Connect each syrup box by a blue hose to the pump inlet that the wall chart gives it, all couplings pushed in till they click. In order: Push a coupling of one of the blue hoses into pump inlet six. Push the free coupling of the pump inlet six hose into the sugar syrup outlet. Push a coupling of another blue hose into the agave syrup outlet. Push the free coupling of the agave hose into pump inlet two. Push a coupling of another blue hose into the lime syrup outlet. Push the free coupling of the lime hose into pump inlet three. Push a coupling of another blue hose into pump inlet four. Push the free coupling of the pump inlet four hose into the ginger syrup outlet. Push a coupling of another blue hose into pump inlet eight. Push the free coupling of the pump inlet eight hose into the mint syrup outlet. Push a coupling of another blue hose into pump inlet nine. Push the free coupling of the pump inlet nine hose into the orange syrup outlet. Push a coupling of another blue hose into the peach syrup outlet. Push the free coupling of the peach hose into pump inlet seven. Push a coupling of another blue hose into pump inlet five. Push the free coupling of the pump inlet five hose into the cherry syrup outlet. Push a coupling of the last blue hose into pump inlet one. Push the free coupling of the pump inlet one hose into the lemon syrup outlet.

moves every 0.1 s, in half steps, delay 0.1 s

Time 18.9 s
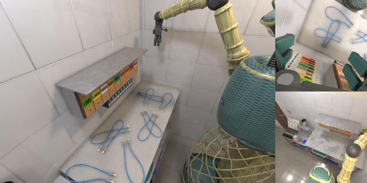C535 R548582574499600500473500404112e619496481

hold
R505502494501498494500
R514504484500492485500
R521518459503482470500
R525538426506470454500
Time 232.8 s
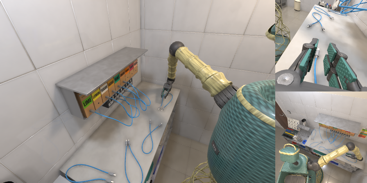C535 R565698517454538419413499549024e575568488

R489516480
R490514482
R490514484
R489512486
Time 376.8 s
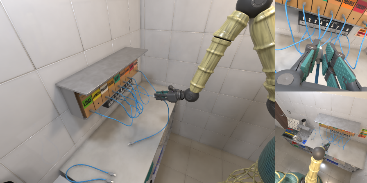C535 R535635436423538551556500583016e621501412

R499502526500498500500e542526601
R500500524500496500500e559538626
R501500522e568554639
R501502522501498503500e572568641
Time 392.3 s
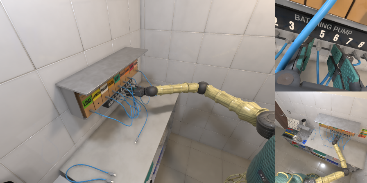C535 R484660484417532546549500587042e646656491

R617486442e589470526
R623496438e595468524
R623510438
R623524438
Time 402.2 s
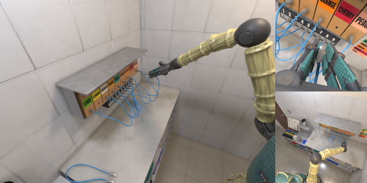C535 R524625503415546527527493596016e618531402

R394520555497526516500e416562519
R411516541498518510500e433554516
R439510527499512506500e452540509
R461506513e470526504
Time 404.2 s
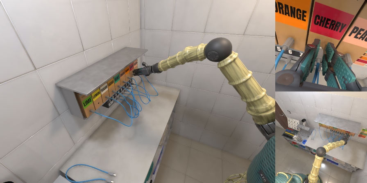C535 R493630520417537541544500590016e600548410

R469500514
R467500515
R466502517
R466502517503502508500
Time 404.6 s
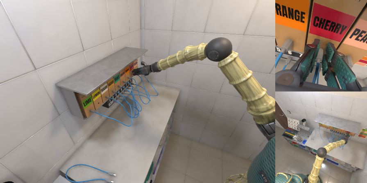C535 R493630520417539541544500590016e600549412

R472502513
R483500508
R492500503
R498500499
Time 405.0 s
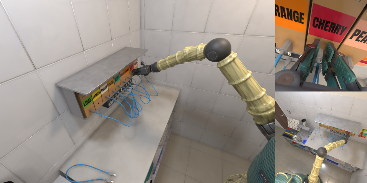C535 R492630520417537541545501589016e599548410

R499500497
R500500496
hold
hold
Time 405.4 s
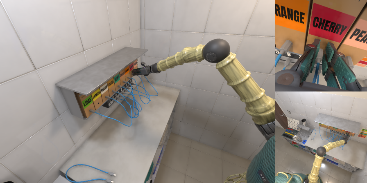C535 R492630520416535542545501589016e598549409

R499498497500500500526
hold
hold
hold
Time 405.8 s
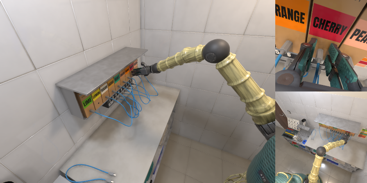C535 R492630520416535542545501589043e598549409

R509496495
R518492489
R533484482e523474489
R548478476
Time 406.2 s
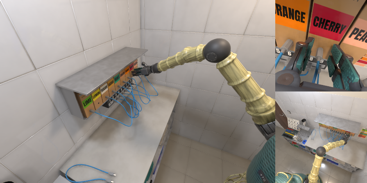C535 R494629519416535542545501589043e599548408

R551480460493504497500
R536494435479514488500
R519506412473522483500
R507516398474526479500e547454460
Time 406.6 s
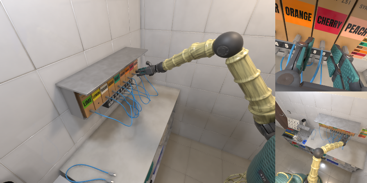C535 R504627508421543544551507586042e609536398

R501522388479528479500e536462455
R497526382486530478500e520472441
R498530371490534478500e501484417
R500530361495538478500e484496391
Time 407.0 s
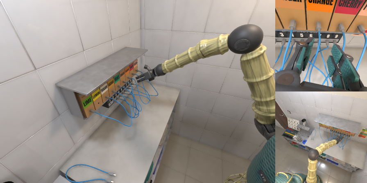C535 R504632484439560552570509571042e612530383

R506526358501538478500e476506375
R515526357503538479500e477516368
R521524362504538482500
R527520365507538485500e492520388
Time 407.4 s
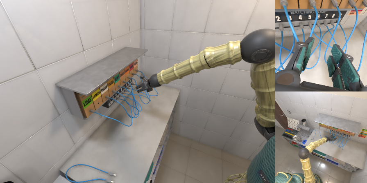C535 R506638454465567566587497549042e607533354

R531516369507536490500e507506428
R540512375506532492500e521490474
R545506382507530494500e527480504
R551504380508530497500e526478516
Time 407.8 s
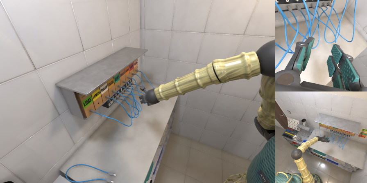C535 R514641427487565575596489526042e611532344

R555502376509528500500e526480521
R563502373513524501500e523482522
R567498374518520504500e516488518
R567498379523518508500e504494515
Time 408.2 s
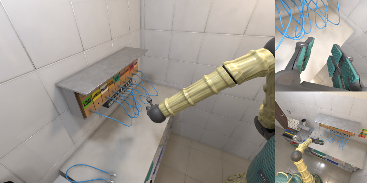C535 R527641400501557582599489506042e616528347

R555502391525516512500e490504508
R537506409525510512500e476514500
R521508435520506509500e471518496
R508508459515504507500e474518495
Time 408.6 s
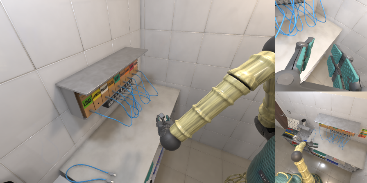C535 R537641378504542591600497497042e613530347

R500506480e481514498
R499504493504502502500e489508499
hold
hold
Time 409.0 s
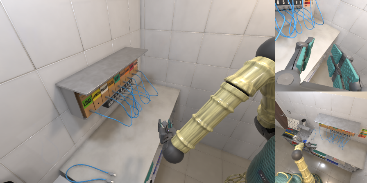C535 R538643375505537593600500495043e611532347

R501500498
hold
hold
R498500499
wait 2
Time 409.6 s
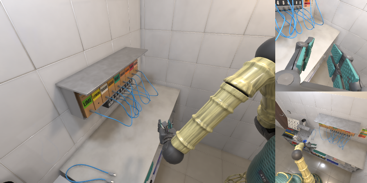C535 R537643375505537593600500495042e611532346

hold
B503500501
B511500504
R498502499 B522500509
B533500515
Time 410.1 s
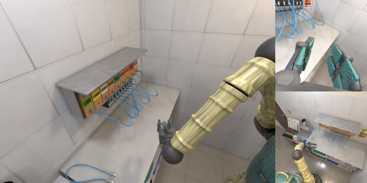C535 R535642374504537593600500496042e605532346

B543501519
B551501522
B557501523
R498500499 B561501526
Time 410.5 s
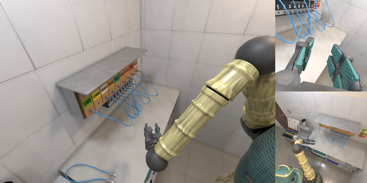C535 R511643365499537593600500501042e582532341

B563502527
R499500497 B562502526
B558501523
B552501521
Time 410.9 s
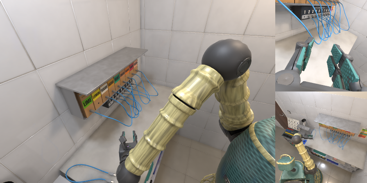C535 R480643352491537592600500509043e553532334

B544501519
R504498502 B535501514
B524500509
B512500504
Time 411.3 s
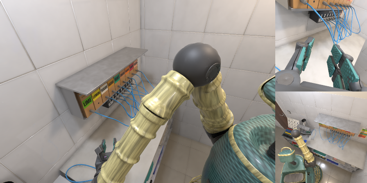C535 R460643342487537592599500514043e537532329

hold
hold
hold
hold
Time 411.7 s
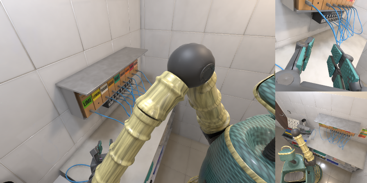C535 R459642342486537592599500515042e536532329

hold
hold
hold
hold
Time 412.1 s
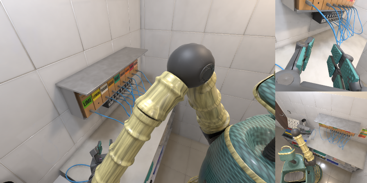C535 R459643342486537592599500515043e536532329

hold
R500500500497502501500
R502502501495506502500
R504514506486520507500
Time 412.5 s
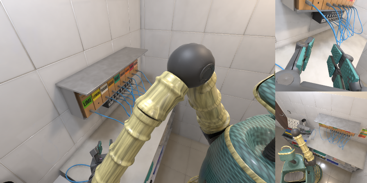C535 R459643342487538591599501514042e536532329

R505528513475538511500
R503542517477554511500e447526539
R501554518483564508500e427544530
R494562513489570504500e417558522
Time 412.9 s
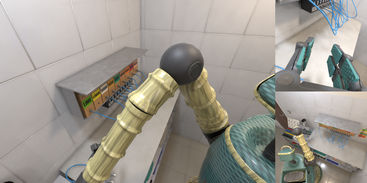C535 R460650344512551585598508481043e525537336

R489564506495570502500e413568517
R483570503497570501500e411578521
R476576500497570503500e414582529
R469584495495570502500e414590540
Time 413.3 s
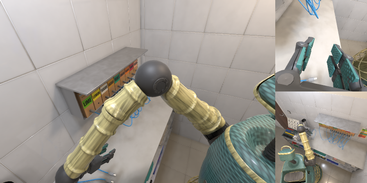C535 R457665346552555565575508434042e506553341

R463588490492570498500
R456594486490568493500
R450598484490568489500
R447600480492566483500
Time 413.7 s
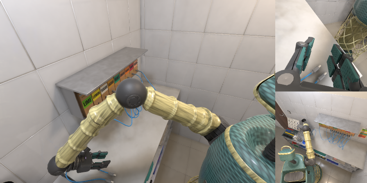C535 R448684343579556527531501405042e488577352

R450598479494562480500
R465582480499552478500
R481560485503542479500
R495536487502526486500
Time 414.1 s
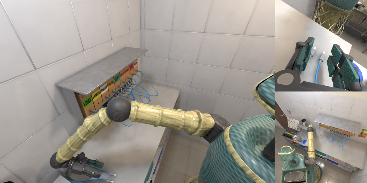C535 R439702340589544492493498400043e478599359

R503516493502514492500
R504504495
R503502499500502500500
hold
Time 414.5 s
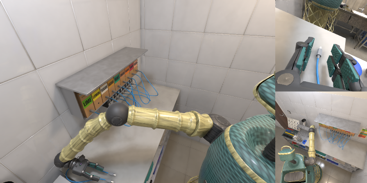C535 R438707338591537481479500402042e476607362

hold
R516514494500502500487
R531530490500504500500
R539538487500506500500
